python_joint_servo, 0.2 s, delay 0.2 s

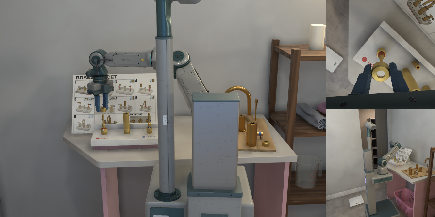R joints -16 58 78 72 124 -89 33, 426 475 172, 0 0 -100, 79 -61 0, 31. Torso joints 496. Base. Camera -1300 52 706, 95 8 -29, 8 -100 -2
arm.servo_j([-0.287, 1.018, 1.355, 1.261, 2.161, -1.555, 0.571])
arm.gripper.move(0.031)
torso.move(0.496)
base.move(0.000, 0.000, 0.000)

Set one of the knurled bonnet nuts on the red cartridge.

arm.servo_j([-0.282, 1.023, 1.355, 1.273, 2.156, -1.537, 0.572])
arm.gripper.move(0.000)
